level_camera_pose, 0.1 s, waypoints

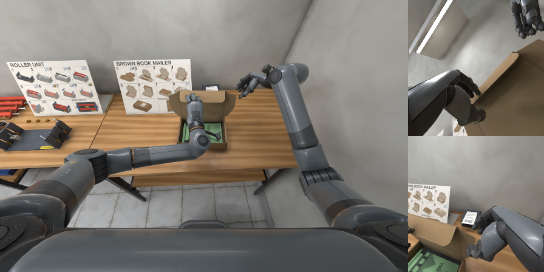R 168 407 546, -60 80 -1, -1 0 100, 36, tips 17 21 124, 26 73 125, 6 73 124, -15 74 121. L -45 450 505, -24 47 85, 0 88 -48, 36, tips 17 -20 123, 26 -70 125, 6 -74 125, -15 -73 121. Base. Head 0 54. Camera 646, 0 81 59, 100 0 0
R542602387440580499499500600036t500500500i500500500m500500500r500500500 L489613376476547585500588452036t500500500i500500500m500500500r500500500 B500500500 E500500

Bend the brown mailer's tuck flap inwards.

R542602387440580499499500600035i500500499 L479608366485559580505581441030i499507498m500501500 E498500
